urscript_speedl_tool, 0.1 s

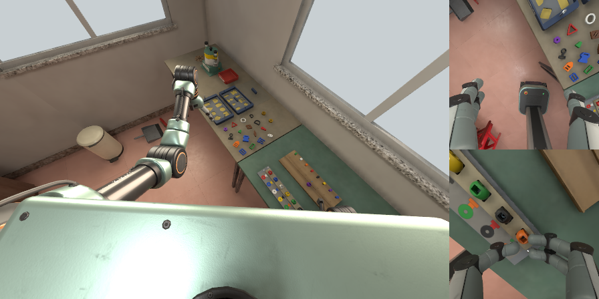R 416 818 38, 0 100 0, 99 0 -10, 12, tips 0 -15 129, 12 14 131, -12 14 130. L -138 591 489, 0 100 0, 100 0 -5, 126, tips 0 75 145, 12 -74 147, -12 -74 147. Base. Camera 853, 0 88 47, 100 0 0

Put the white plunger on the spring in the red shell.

speedl(in_tool([0.000, 0.001, -0.068, 0.00, 0.00, 0.00]), a=5) # right
rq_move(232) # right
set_thumb([0.000, 0.000, 0.000]) # right
set_index([0.000, 0.000, 0.000]) # right
set_middle([0.000, 0.000, 0.000]) # right
speedl(in_tool([0.000, 0.000, 0.000, 0.00, 0.00, 0.00]), a=5) # left
rq_move(0) # left
set_thumb([0.000, 0.000, 0.000]) # left
set_index([0.000, 0.000, 0.000]) # left
set_middle([0.000, 0.000, 0.000]) # left
set_base([0.000, 0.000, 0.00])
